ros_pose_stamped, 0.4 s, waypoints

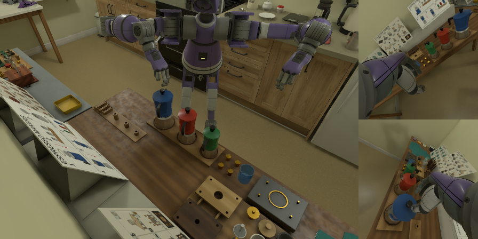R 448 -183 280, 0 -1 -100, 78 62 0, 35, tips 15 22 124, 24 72 126, 6 71 125, -10 40 66. L 459 340 304, 0 0 -100, -77 64 0, 34, tips 15 -22 124, 24 -71 125, 6 -72 126, -10 -40 66. Base. Camera 1257 -23 832, -71 -7 -70, -10 100 0
right_pose: {position: {x: 0.4477, y: -0.1834, z: 0.2797}, orientation: {x: 0.435, y: 0.900, z: -0.002, w: 0.001}}
right_gripper: {position: 0.0346}
right_thumb: {thumb_x: 0.0149, thumb_y: 0.0220, thumb_z: 0.1244}
right_index: {index_x: 0.0236, index_y: 0.0716, index_z: 0.1259}
right_middle: {middle_x: 0.0061, middle_y: 0.0715, middle_z: 0.1252}
right_ring: {ring_x: -0.0099, ring_y: 0.0401, ring_z: 0.0659}
left_pose: {position: {x: 0.4591, y: 0.3402, z: 0.3041}, orientation: {x: 0.423, y: -0.906, z: -0.002, w: 0.001}}
left_gripper: {position: 0.0344}
left_thumb: {thumb_x: 0.0151, thumb_y: -0.0221, thumb_z: 0.1243}
left_index: {index_x: 0.0239, index_y: -0.0712, index_z: 0.1251}
left_middle: {middle_x: 0.0061, middle_y: -0.0719, middle_z: 0.1258}
left_ring: {ring_x: -0.0099, ring_y: -0.0400, ring_z: 0.0656}
base: {forward: 0.0000, left: 0.0000, turn_left: 0.000}

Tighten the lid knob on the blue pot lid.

right_pose: {position: {x: 0.4476, y: -0.1834, z: 0.2673}, orientation: {x: 0.432, y: 0.902, z: -0.002, w: 0.001}}
right_thumb: {thumb_x: 0.0150, thumb_y: 0.0221, thumb_z: 0.1244}
right_index: {index_x: 0.0245, index_y: 0.0727, index_z: 0.1259}
right_middle: {middle_x: 0.0060, middle_y: 0.0715, middle_z: 0.1251}
right_ring: {ring_x: -0.0099, ring_y: 0.0399, ring_z: 0.0658}
left_pose: {position: {x: 0.4592, y: 0.3402, z: 0.3041}, orientation: {x: 0.419, y: -0.908, z: -0.001, w: 0.002}}
left_gripper: {position: 0.0347}
left_thumb: {thumb_x: 0.0154, thumb_y: -0.0213, thumb_z: 0.1243}
left_index: {index_x: 0.0239, index_y: -0.0707, index_z: 0.1251}
left_ring: {ring_x: -0.0099, ring_y: -0.0397, ring_z: 0.0648}
base: {forward: 0.0003, left: -0.0002, turn_left: 0.000}
